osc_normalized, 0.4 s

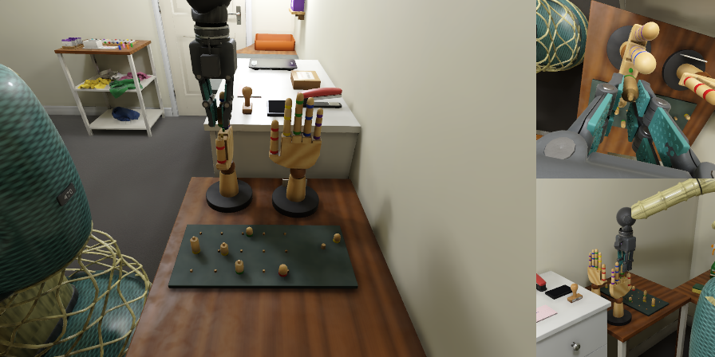R 579 45 264, 1 0 -100, 100 -4 1, 17. Base. Camera 674 -525 506, 2 81 -58, 100 -1 2

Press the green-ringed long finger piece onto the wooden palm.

[0.001, 0.015, -0.004, 0.000, 0.000, 0.000, 1.00, 0.000, 0.000, 0.000]
